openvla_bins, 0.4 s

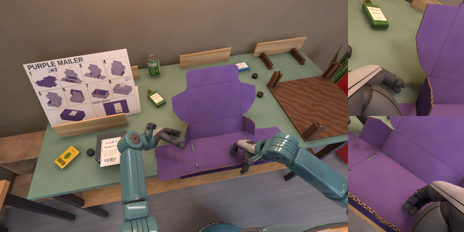R 249 179 709, -12 78 61, -17 -62 77, 68, tips 15 5 124, 21 88 125, 4 89 125. L 25 97 752, 93 28 23, 12 35 -93, 96, tips 16 11 123, 21 -104 125, 4 -105 125. Base. Camera 1517, -4 -59 -81

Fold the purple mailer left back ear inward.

128 128 128 128 128 128 200 128 128 128 128 128 128 128 128 128 153 122 132 144 127 131 255 128 128 128 128 128 128 128 128 128 128 128 128
